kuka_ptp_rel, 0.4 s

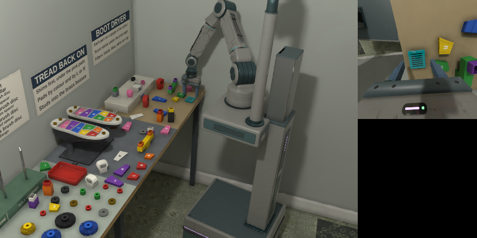R joints 47 49 26 119 -53 24 -77, 447 -184 47, 0 0 -100, 99 13 0, 69. Torso joints 588. Base. Camera -549 1709 1174, 42 -74 -52, -86 -51 3

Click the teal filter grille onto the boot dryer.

PTP_REL {A1 -0.63, A2 1.00, A3 -0.91, A4 -0.38, A5 -0.89, A6 -0.77, A7 0.25}
GRIP(60.0)
